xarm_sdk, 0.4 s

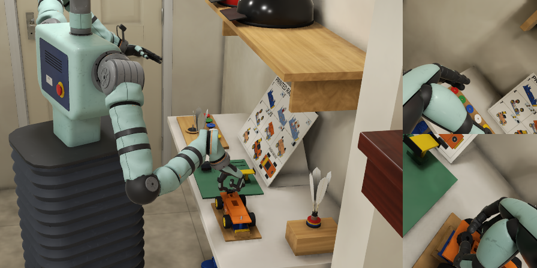R 327 -358 856, -9 5 -99, 88 -45 -11, 8, tips 14 25 90, 15 53 92, 6 38 53. L 428 298 1106, 35 -90 -25, -84 -42 34, 81, tips 13 10 103, 18 -89 104, 3 -89 105. Base. Camera -620 -1516 1747, 53 74 -42, 82 -57 3
right.set_servo_cartesian([327.4, -357.7, 855.9, -174.0, -0.2, 62.8])
right.set_gripper_position(83)
right.move_thumb(13.9, 25.0, 89.9)
right.move_index(15.3, 52.7, 92.4)
right.move_middle(5.8, 38.1, 52.9)
left.set_servo_cartesian([427.9, 297.6, 1105.5, 127.0, -65.0, -13.0])
left.set_gripper_position(850)
left.move_thumb(12.7, 10.3, 103.3)
left.move_index(17.8, -89.0, 104.3)
left.move_middle(3.4, -89.5, 105.3)
base.move(0.0, 0.0, 0.0)

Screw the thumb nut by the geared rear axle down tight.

right.set_servo_cartesian([328.3, -358.5, 856.2, -174.1, -0.2, 110.2])
right.set_gripper_position(128)
right.move_thumb(13.4, 22.8, 89.9)
right.move_index(15.3, 56.1, 92.4)
right.move_middle(5.8, 37.6, 53.6)
left.set_servo_cartesian([427.6, 296.8, 1105.9, 127.1, -65.0, -13.2])
